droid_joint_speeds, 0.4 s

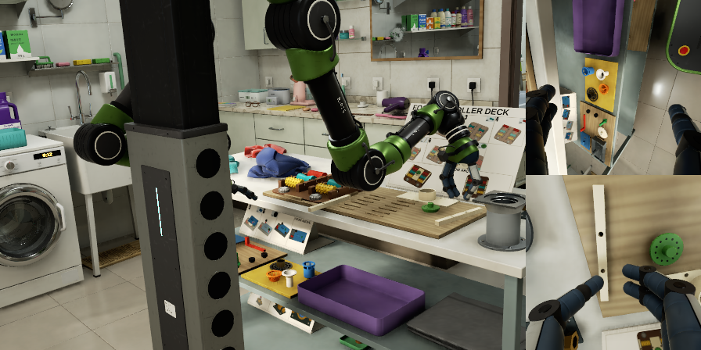R joints 2 19 94 -42 -110 -104, 559 -308 75, -1 2 -100, 9 100 2, 22, tips 0 -20 145, 12 19 147, -12 18 147. L joints 0 -54 141 0 -95 0, 200 220 7, 53 0 -85, -85 0 -53, 126, tips 0 75 145, 12 -74 147, -12 -74 147. Torso joints 619. Base. Camera -765 -1074 509, 62 75 -24, 76 -65 -7

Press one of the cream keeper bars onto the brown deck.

[0.03, 0.02, -0.04, -0.01, -0.01, 0.05, 0.83, 0.000, 0.000, 0.000, 0.000, 0.000, 0.000, 0.000, 0.000, 0.000, -0.01, 0.00, 0.00, 0.00, 0.00, 0.01, 0.00, 0.000, 0.000, 0.000, 0.000, 0.000, 0.000, 0.000, 0.000, 0.000, 0.000, 0.000, 0.000, 0.000]
